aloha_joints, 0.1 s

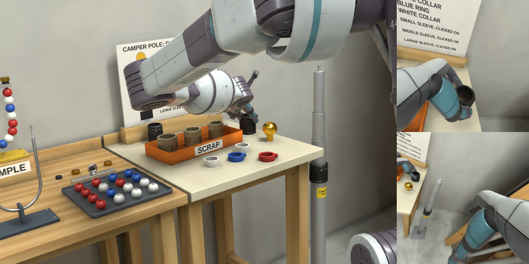R joints 7 106 9 134 70 -56 58, 540 -364 1166, 0 0 -100, 100 0 0, 119, tips 21 -14 152, 30 130 154, 6 130 155. L joints 77 32 -83 80 15 -42 129, 906 58 880, 40 -59 -70, -82 -57 1, 33, tips 22 -21 153, 22 -95 154, 9 -54 86. Torso joints 526. Camera -815 522 1367, 95 -15 -29, -18 -98 -7
[1.341, 0.561, -1.452, 1.398, 0.265, -0.738, 2.245, 0.28, 0.022, -0.021, 0.153, 0.022, -0.095, 0.154, 0.009, -0.054, 0.086, 0.115, 1.846, 0.164, 2.338, 1.219, -0.969, 1.013, 1.00, 0.021, -0.014, 0.152, 0.030, 0.130, 0.154, 0.006, 0.130, 0.155, 0.526]

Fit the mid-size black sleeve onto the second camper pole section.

[1.342, 0.562, -1.451, 1.401, 0.268, -0.740, 2.243, 0.15, 0.024, -0.053, 0.146, 0.026, -0.063, 0.147, 0.009, -0.054, 0.083, 0.115, 1.846, 0.164, 2.338, 1.219, -0.969, 1.013, 1.00, 0.021, -0.014, 0.152, 0.030, 0.130, 0.154, 0.006, 0.130, 0.155, 0.526]
